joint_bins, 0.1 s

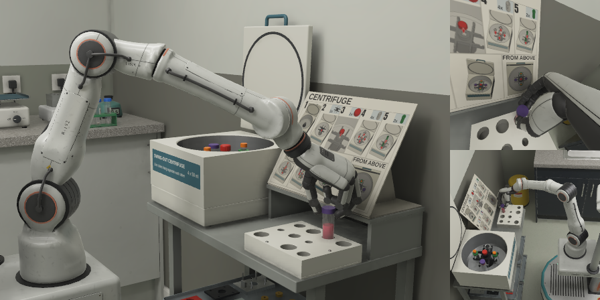R joints 37 14 101 20 33 -18, 644 -310 121, 22 26 -94, 75 -66 -1, 27, tips 22 40 177, 34 88 179, 9 89 178, -14 57 90, -30 56 81. Torso joints 345. Base. Camera -341 -1316 531, 55 81 -19, 83 -56 0

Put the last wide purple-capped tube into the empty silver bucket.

128 128 128 128 128 128 23 128 128 128 128 128 128 128 128 128 128 128 127 128 128 128 128 128 128 128
